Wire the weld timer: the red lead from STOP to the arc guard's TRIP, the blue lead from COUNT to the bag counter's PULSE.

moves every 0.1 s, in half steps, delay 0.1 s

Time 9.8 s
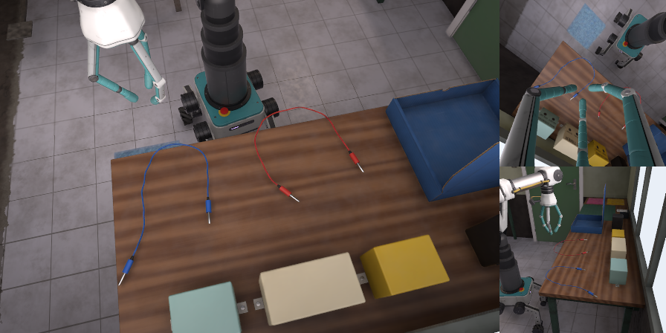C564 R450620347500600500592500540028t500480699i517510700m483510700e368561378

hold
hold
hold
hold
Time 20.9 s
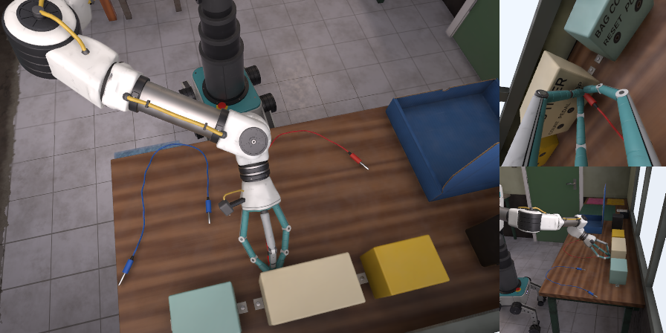C564 R511680278519562424485578560002t500497696i509502698m490500698e419594352

R495512538490502497500t500495500i505505500m496506500
R496508531t500491502i506507501m495509501
Rt500489503m495510502
R499500511497500501500t500491503i502502501m497504502
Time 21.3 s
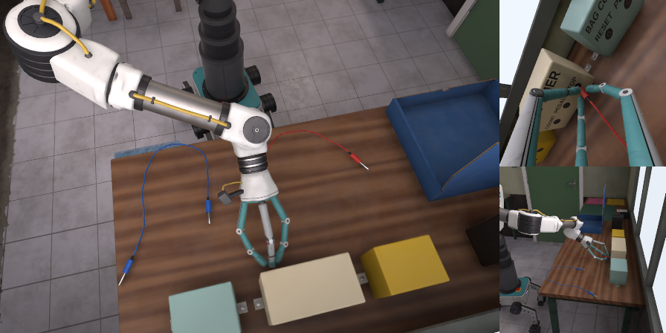C564 R510681282519558421487581557016t500487697i514508698m486505698e418596352

Rt500498502i499499501m501500501
Rt500504500i497498500m504498500
Rt500506500i496498500m505497500
Rt500506500i496498500m504497500
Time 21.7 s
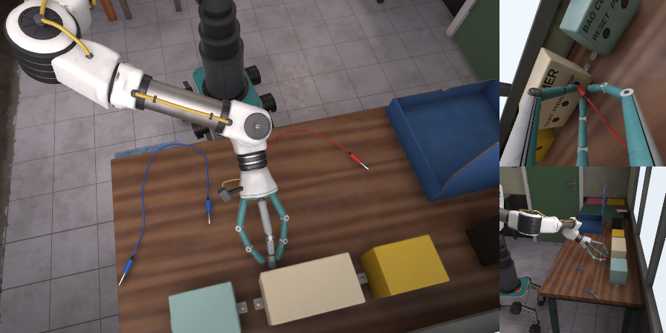C564 R510682283519557420487582556022t500482700i515509699m485509700e418596352

Rt500501500i496498500m504497500
Ri496498500m505497500
Ri496498500m501500500
Rt500502499i500499500m502499499
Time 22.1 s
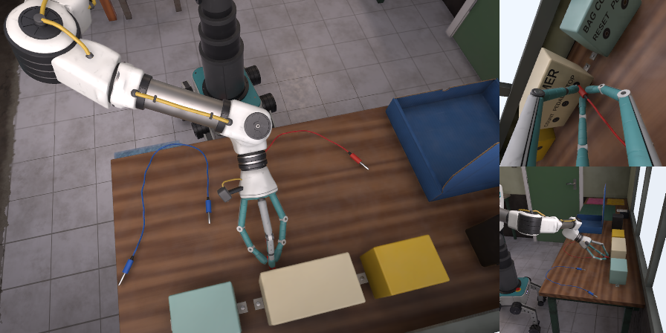C564 R510682283518557420487582556014t500484700i510506699m489506700e418596352

Rt500512496i488493495m514493494
Rt500520493i478488490m524486489
Rt500520493i477487489m525486488
R500496500t500518493i477487489m525486488
R500494496
R503492490
R504492484t500516495m525485488e505494498
R504492478t500516494i475485487m527483486e510494498
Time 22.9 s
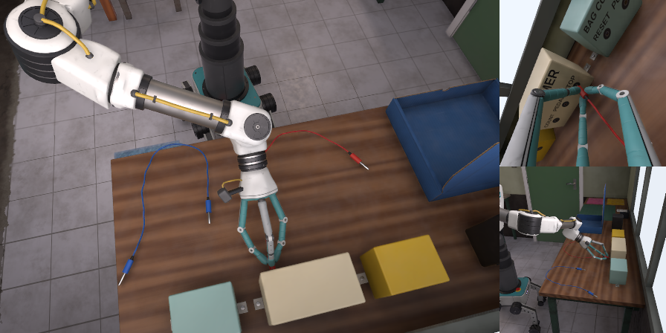C564 R510681283518557420487582556009t500489698i509506699m491506699e418596352

R505492471t500518493i472483485m530481484
R508494466t500520492i469480482m533478481
R507494463t500522491m533478482
R507494468
